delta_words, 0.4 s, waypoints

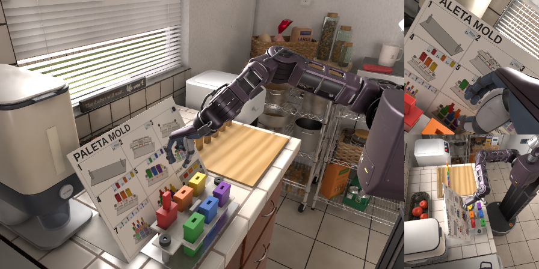R -46 450 671, -11 98 -14, -87 -3 49, 25, tips 12 21 104, 19 58 105, 5 58 105, -9 34 55, -18 33 50. Base. Camera 643, 2 48 88, 100 -3 0

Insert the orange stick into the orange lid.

R right 46 down 8 away 145 tipaway 2 tipright 2 close 1t500500500i500500500m500500500r500500500l500500500 B500500500
